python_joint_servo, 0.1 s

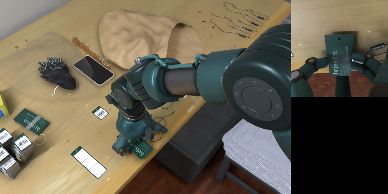R joints -44 49 88 -1 42 93, 482 447 17, 0 1 -100, 66 -76 -1, 43, tips 0 -31 129, 35 95 135, 12 30 131, -12 30 131, -35 92 137. Camera 29 446 799, 62 -4 -78, -6 -100 0
arm.servo_j([-0.765, 0.862, 1.538, -0.009, 0.740, 1.628])
arm.gripper.move(0.043)
arm.move_thumb(0.000, -0.031, 0.129)
arm.move_index(0.035, 0.095, 0.135)
arm.move_middle(0.012, 0.030, 0.131)
arm.move_ring(-0.012, 0.030, 0.131)
arm.move_little(-0.035, 0.092, 0.137)

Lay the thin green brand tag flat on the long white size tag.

arm.servo_j([-0.785, 0.868, 1.516, -0.005, 0.760, 1.635])
arm.gripper.move(0.040)
arm.move_thumb(0.000, -0.030, 0.128)
arm.move_index(0.035, 0.094, 0.136)
arm.move_middle(0.012, 0.029, 0.130)
arm.move_ring(-0.012, 0.029, 0.130)
arm.move_little(-0.035, 0.092, 0.136)
